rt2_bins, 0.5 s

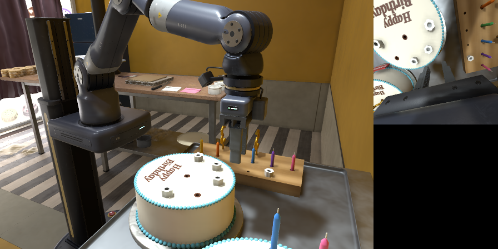R 656 -145 145, -1 -1 -100, -12 99 -1, 32. Base. Camera 825 -585 378, -52 78 -35, 84 54 -2

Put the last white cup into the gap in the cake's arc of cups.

0 146 202 93 128 128 129 181 128 128 128
